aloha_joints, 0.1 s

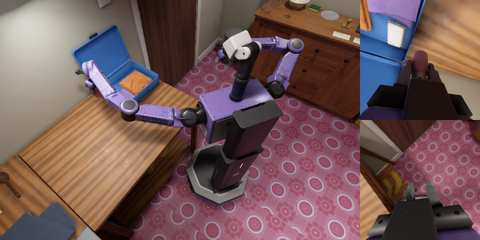R joints 120 54 79 125 -65 -91 96, 479 -138 164, 46 10 -88, 8 -99 -7, 31. L joints 129 71 55 56 -60 -99 -122, 522 691 156, 22 23 -95, -72 70 1, 41. Torso joints 604. Base. Camera -470 455 1085, 53 -16 -83, -34 -94 -3
[2.247, 1.236, 0.960, 0.969, -1.041, -1.726, -2.138, 0.43, 2.090, 0.935, 1.378, 2.177, -1.135, -1.593, 1.670, 0.33, 0.604, 0.000, 0.000, 0.000]

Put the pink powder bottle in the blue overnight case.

[2.186, 1.151, 0.979, 0.950, -1.002, -1.694, -2.149, 0.38, 2.089, 0.935, 1.378, 2.178, -1.137, -1.592, 1.670, 0.33, 0.605, 0.000, 0.000, 0.000]
